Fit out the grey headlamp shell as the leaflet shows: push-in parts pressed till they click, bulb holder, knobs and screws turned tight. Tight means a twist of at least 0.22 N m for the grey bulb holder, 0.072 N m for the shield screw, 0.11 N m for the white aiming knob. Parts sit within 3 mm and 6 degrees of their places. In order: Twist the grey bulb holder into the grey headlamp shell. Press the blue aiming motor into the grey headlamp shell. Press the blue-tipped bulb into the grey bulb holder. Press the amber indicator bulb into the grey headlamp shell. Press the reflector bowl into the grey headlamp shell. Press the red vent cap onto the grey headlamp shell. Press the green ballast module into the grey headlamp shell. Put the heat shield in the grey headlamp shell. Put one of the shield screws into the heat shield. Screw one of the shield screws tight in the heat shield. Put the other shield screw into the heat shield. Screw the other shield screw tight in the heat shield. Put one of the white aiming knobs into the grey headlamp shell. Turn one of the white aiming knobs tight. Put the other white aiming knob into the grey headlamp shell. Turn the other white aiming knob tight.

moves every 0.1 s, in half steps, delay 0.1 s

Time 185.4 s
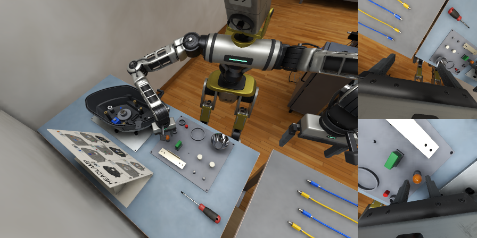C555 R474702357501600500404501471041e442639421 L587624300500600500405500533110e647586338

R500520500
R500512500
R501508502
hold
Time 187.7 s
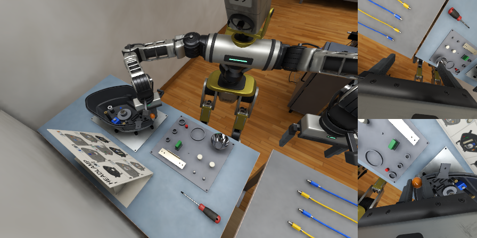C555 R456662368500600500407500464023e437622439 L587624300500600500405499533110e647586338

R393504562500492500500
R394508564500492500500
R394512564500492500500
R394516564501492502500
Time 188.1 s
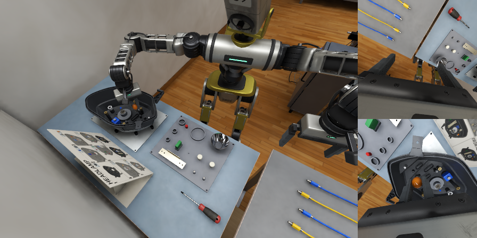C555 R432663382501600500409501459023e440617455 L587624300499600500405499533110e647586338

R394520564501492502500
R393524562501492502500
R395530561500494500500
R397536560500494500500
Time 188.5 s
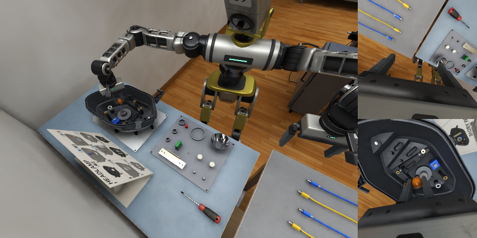C555 R409667396501600500411501454023e442615460 L587624300499600500405499533110e647586338

R403546558501494502500
R409554553
R426562542499498503500
R447566530
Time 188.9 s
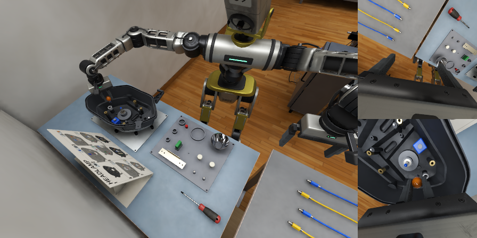C555 R388678409501600500413501451023e440617456 L587624300499600500405500533110e647586338

R472556516501498502500
R492540501
R501524497
R500514500
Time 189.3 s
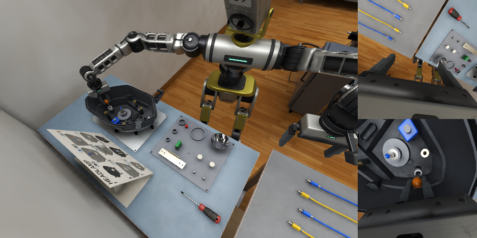C555 R382689412500600500413500450023e440620453 L587624300500600500405500533110e647586338

R499508498
hold
hold
hold
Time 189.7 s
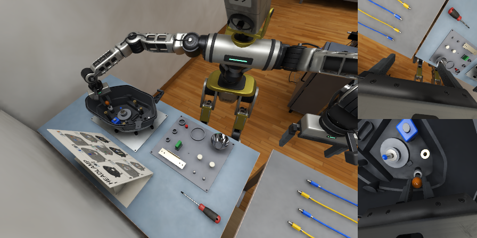C555 R382690412500600500413500450023e440620453 L587624300500600500405500533110e647586338

hold
R500502500
R500506500
R497510499
R497512499
R499512498
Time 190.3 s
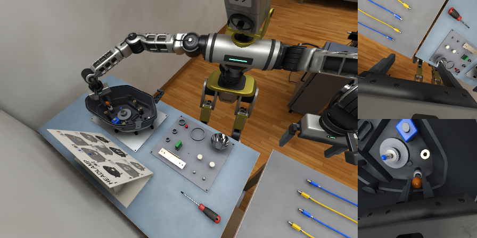C555 R382692411500600500413500450023e439621452 L587624300500600500405500533110e647586338

R500510500
R498510501
R500512500
R502514499
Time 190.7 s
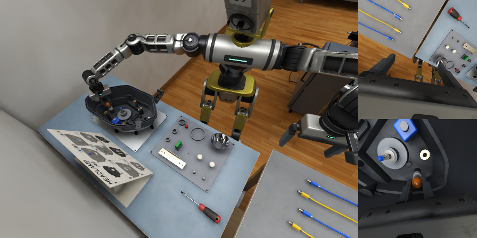C555 R382694411500600500413500451023e439621451 L587624300500600500405500533110e647586338

R500512500
R500510500
R500510500
R500512500
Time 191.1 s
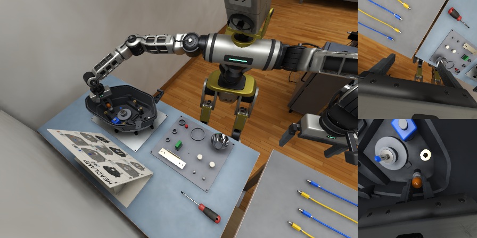C555 R382696411500600500413500450023e439622451 L587624300500600500405500533110e647586338

R500516500
R500520500
R498502501500500500500
R500502500
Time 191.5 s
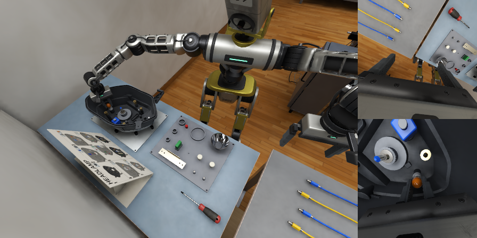C555 R382696411500600500413500451023e439622451 L588624300499600500405499533110e647586338

R500502500500500500500
hold
hold
hold
R502498499
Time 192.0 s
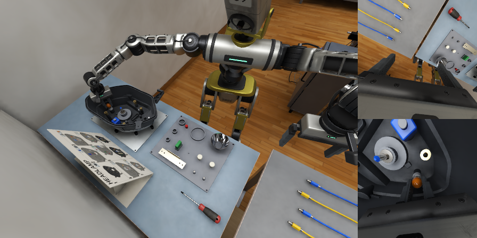C555 R382696411500600500413500450023e439622451 L587624300500600500405500533110e647586338

hold
hold
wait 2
R502496499502500499510
hold
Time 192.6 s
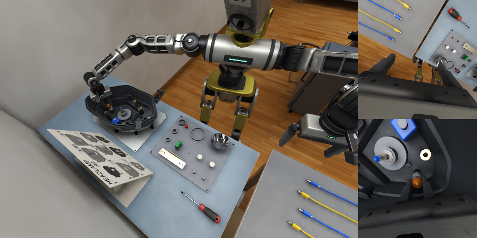C555 R382696412500600500413500451024e439622451 L587623300500600500405500533110e647586338

R500498500500500500500
hold
hold
R498500501
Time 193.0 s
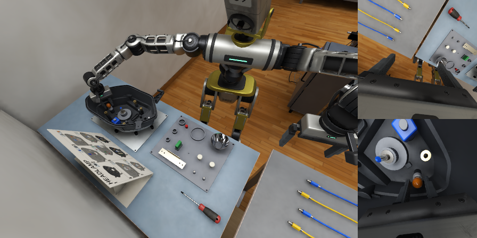C555 R382696411500600500413500450033e439622451 L587624300500600500405500533110e647586338

hold
hold
hold
R500490500
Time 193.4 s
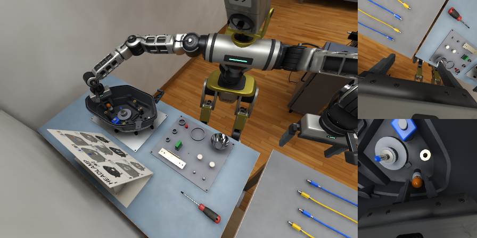C555 R382696411500600500413500450033e439622451 L587624300500600500405500533110e647586338

R502474499
R506450498
R517430493
R546422481
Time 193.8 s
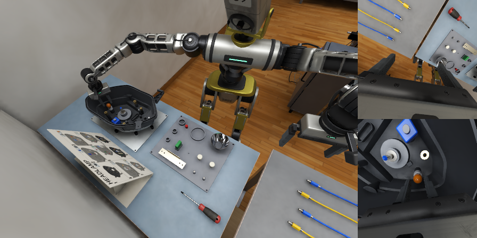C555 R384686411500600500413500450033e440619454 L587624300500600500405500533110e647586338

R577424467
R598440459500498500500
R610458456
R615478454499498498500
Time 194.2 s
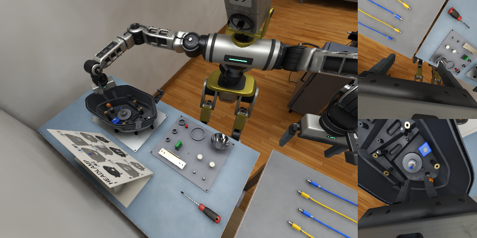C555 R404672402499600500414499450033e443612463 L587624300500600500405500533110e647586338

R618492451499498498540
R620498450499496498540
R621500452501496497540
R620502450501496497536
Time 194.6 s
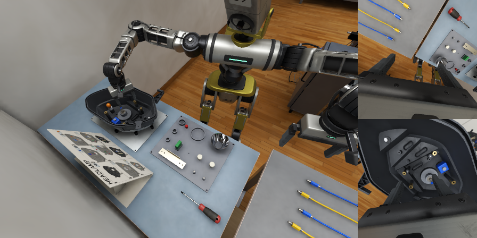C555 R430671392499600500415499448091e443612463 L587624300500600500405500533110e647586338

R620504450
R618502451499498498500
R618500451499496498500
R618500451500496500500e482544412
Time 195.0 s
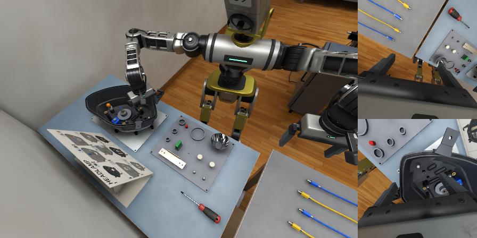C555 R456671381500600500416500445110e439619451 L587624300500600500405500533110e647586338

R618502451500496500500
R616504451
R619506453499496498500
R618508451499496498500
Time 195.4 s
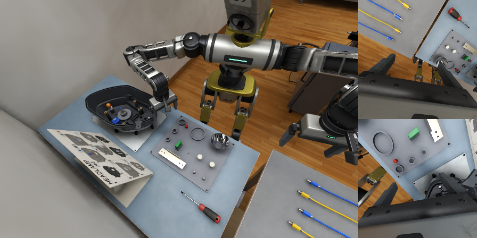C555 R482672370499600500418499443110e439630427 L587624300500600500405500533110e647586338

R616510451e535528372
R616514451500496500500e545510374
R616516451e553496380
R617522453499496498500e567500387
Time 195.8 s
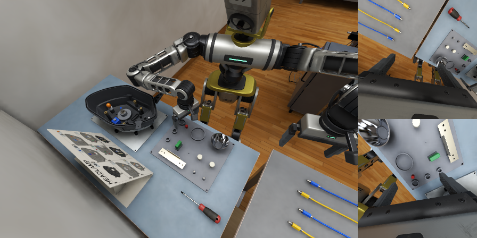C555 R508674360499600500419499441110e449633398 L587624300500600500405500533110e647586338

R615526454
R613532453
R609540454
R595550462500498500500
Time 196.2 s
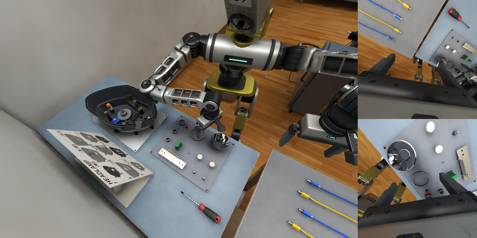C555 R533681350499600500420500440110e467637378 L587624300500600500405500533110e647586338

R574556470
R543550483
R515540494
R501526497
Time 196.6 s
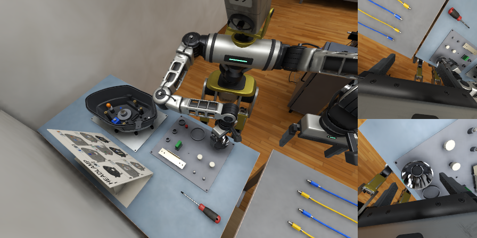C555 R543692345499600500420499439110e477642373 L587624300500600500405500533110e647586338

R499518498
hold
R498502501
hold
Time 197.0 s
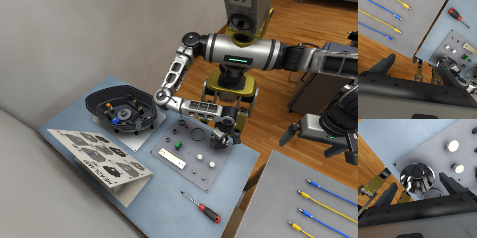C555 R543694345499600500420500439110e477643374 L587624300500600500405500533110e647586338

hold
hold
R499514503
R499528503
R499528503
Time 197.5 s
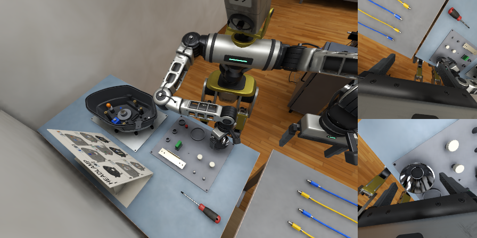C555 R543696346499600500420500439110e477645375 L587624300500600500405500533110e647586338

R500518500
R500508500
hold
hold
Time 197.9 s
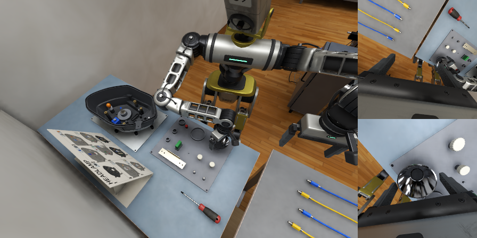C555 R543700346499600500420500439110e477646375 L587624300500600500405500533110e647586338

R500500500500500500460
R500500500500500500460
R500500500500500500460
R500500500500500500490
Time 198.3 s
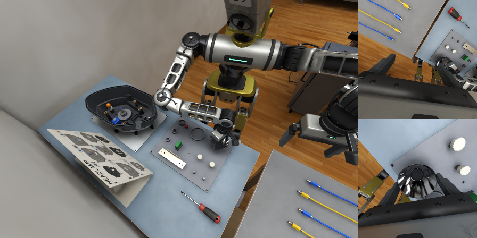C555 R543700346499600500420500439092e477646375 L587624300500600500405500533110e647586338

R500500500500500500490
R500500500500500500490
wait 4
R500488500
R498472501
R492446501
R480426508
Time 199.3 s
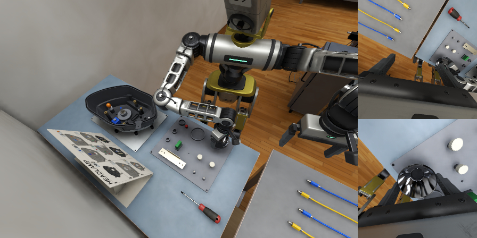C555 R543695346499600500420500439092e476643374 L587624300500600500405500533110e647586338

R452414519
R424414530500498500500e426436532
R405422538e411434553
R395434544502496499500e414448571
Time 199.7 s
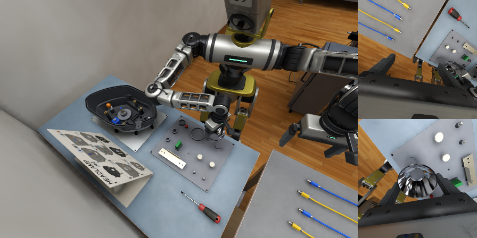C555 R530677351500600499421499439092e462631381 L587624300499600500405499533110e647586338

R389446546502494499500
R386456548503492501500
R383462547501492502500
R381466547501492502500
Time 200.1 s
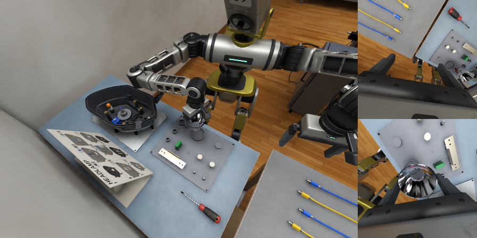C555 R506665361500600499424500435092e445624403 L587624300500600500405499533110e647586338

R380470550502492499500
R380476550502494499500
R380480550501494502500
R379482548501492502500
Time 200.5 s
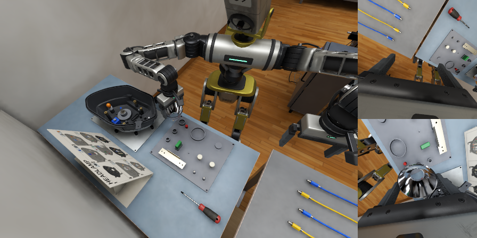C555 R480659372500600499428500431092e437620432 L587624300499600500405499533110e647586338

R377484549500492500500
R378488551500492500500
R380490550501492502500
R379492548501494502500
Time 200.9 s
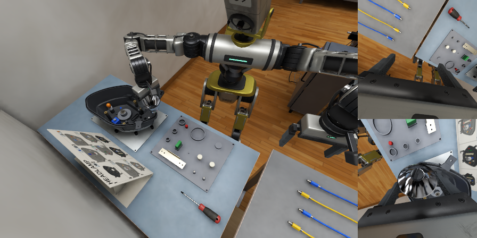C555 R453656383500600499432500427092e440616454 L587624300499600500405499533110e647586338

R377496549501494502500
R377502549500492500500
R381516547500494500500
R387534545501496502500
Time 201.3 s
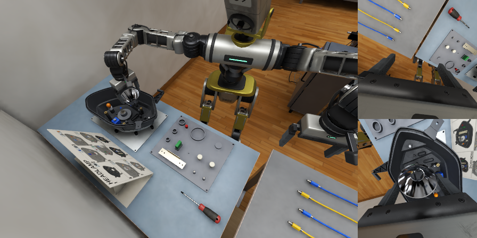C555 R426656394501600499436500423092e443614463 L587624300499600500405499533110e647586338

R400562540501496502500
R416586533
R446600522501498502500
R473602509
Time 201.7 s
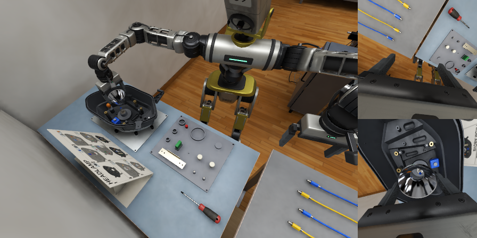C555 R406670402501600500437500422092e443614464 L587624300500600500405500533110e647586338

R492578501
R499550498
R502530499
R502518499
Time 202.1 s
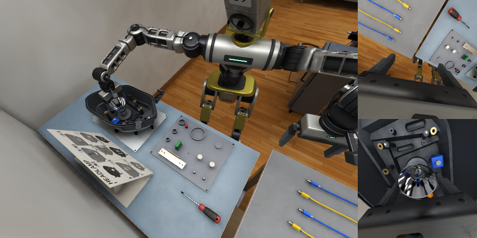C555 R404685403500600500438500422092e442615462 L587624300500600500405500533110e647586338

R500508500
hold
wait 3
R500502500
R500508500
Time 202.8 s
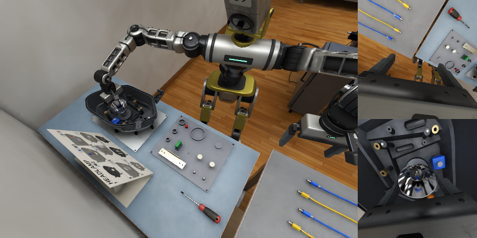C555 R403687403500600500438500422092e442615461 L587624300500600500405500533110e647586338

R500510500
R501510502
R501510502
R500512500
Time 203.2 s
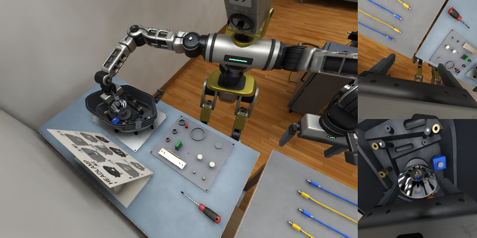C555 R404689403500600500438500422092e442615461 L587624300500600500405500533110e647586338

R500512500
R500510500
R500510500
R500510500
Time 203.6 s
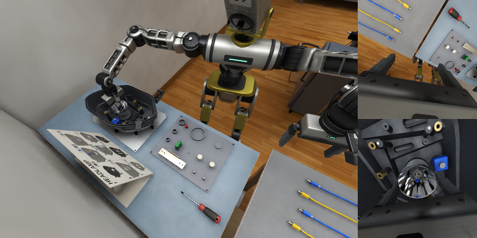C555 R404692403500600500438500422092e442616460 L587624300500600500405500533110e647586338

R500510500
R500512500
R500512500
R500510500
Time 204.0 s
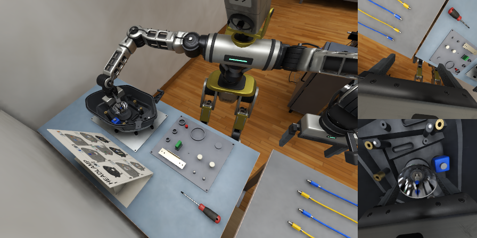C555 R404694403500600500438500422092e442616460 L587624300500600500405500533110e647586338

R500510500
R500516500
R500520500
R500524500
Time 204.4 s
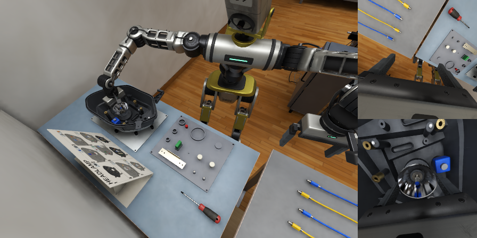C555 R404695403500600500438499422092e442616460 L588624300499600500405499533110e647586338

R500528500
R497502499
hold
hold
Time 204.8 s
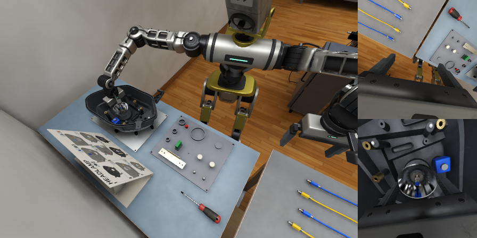C555 R403695403500600499438499422092e442616460 L587624300500600500405500533110e647586338

hold
R500502500
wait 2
R501500502
R501498502
hold
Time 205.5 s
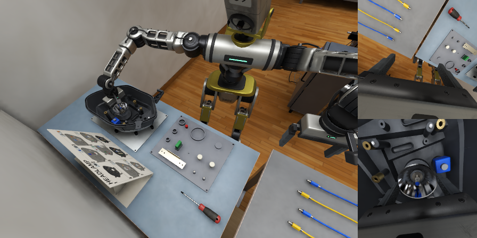C555 R403695403500600499438499422092e442616460 L587624300500600500405500533110e647586338

hold
hold
R500498500500500500511
hold
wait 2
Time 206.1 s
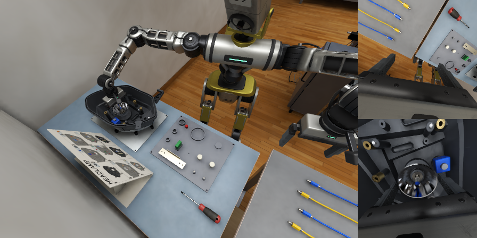C555 R403695403500600499438499422103e442616460 L587624300500600500405500533110e647586338

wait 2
R500490500
R502476499
R506454500
R516436496502500499500
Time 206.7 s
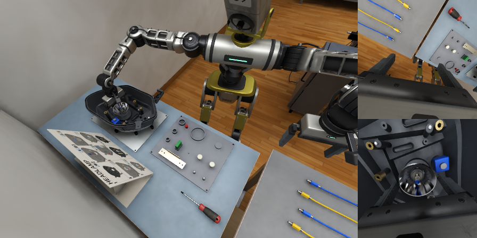C555 R404691403500600499438499422103e442615462 L587624300500600500405500533110e647586338

R545426489
R575426479
R595436475
R607450472500500500460
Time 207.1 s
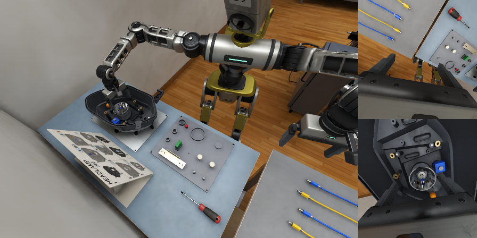C555 R416675400499600500438500422103e444612466 L587624300500600500405500533110e647586338

R613464470499500498460
R617476468501500497460
R620486467501500497467
R620494467
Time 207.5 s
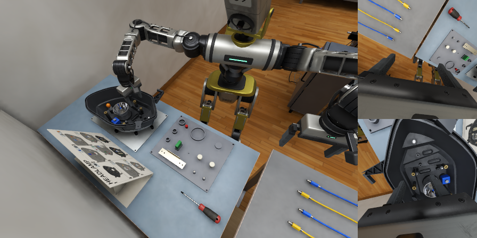C555 R441668393499600500438500421043e444612464 L587624300500600500405500533110e647586338

R619504470
R619514470
R618526468
R615534469e482540402
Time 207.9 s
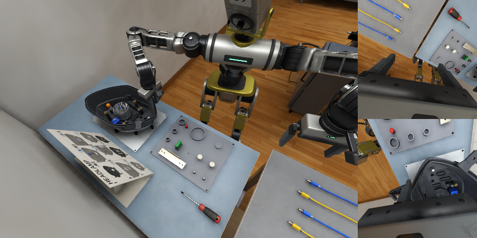C555 R467669386500600500438500422030e439619450 L587624300500600500405500533110e647586338

R609546471e491544396
R603558472500500500500
R594574477
R580584479
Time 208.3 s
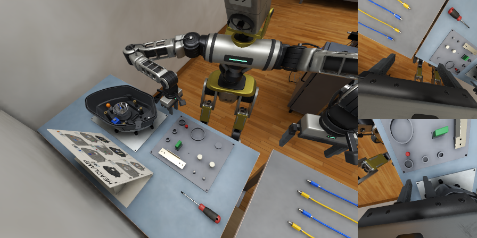C555 R490681380500600501438500421030e439631427 L587624300500600500405500533110e647586338

R555586487
R532580494
R514560497
R504538499
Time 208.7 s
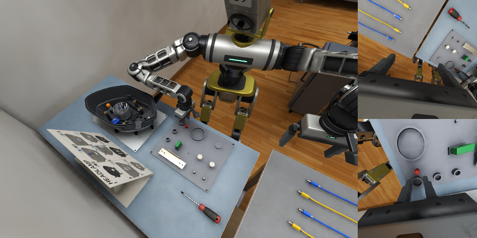C555 R501699378500600501438501422030e443642420 L587624300500600500405500533110e647586338

R500522500
R500512500
R500506500
hold
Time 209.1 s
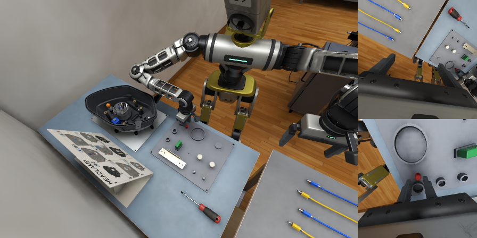C555 R501703377500600501438501422030e443643420 L587624300500600500405500533110e647586338

hold
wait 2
R497514499
R496526500
R498528501
